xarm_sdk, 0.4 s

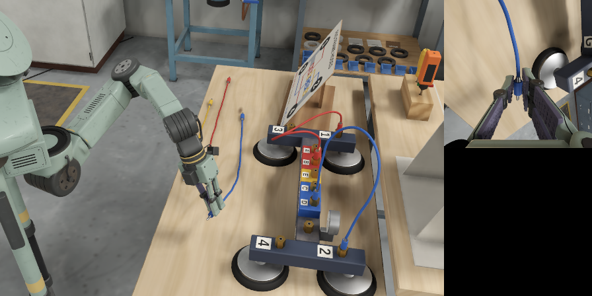R 586 -253 111, 22 -30 -93, 48 -80 37, 13. Base. Camera 208 -1067 1023, 34 70 -62, 90 -43 1
arm.set_servo_cartesian([585.6, -252.5, 111.0, 158.2, -1.7, 31.8])
arm.set_gripper_position(94)
base.move(0.0, 0.0, 0.0)

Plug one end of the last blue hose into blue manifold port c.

arm.set_servo_cartesian([554.6, -297.3, 141.8, 148.7, -11.6, 21.3])
arm.set_gripper_position(0)
